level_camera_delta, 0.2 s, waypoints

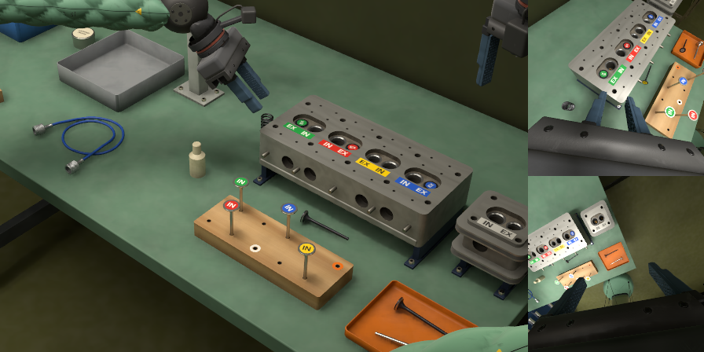R 336 615 927, 0 100 0, 62 0 -78, 110. L 3 872 1295, 62 77 -16, -28 3 -96, 34. Camera 1040, 1 63 78, 100 -2 0

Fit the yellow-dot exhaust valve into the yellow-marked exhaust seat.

R500500500500500500500 L486499477506484521497
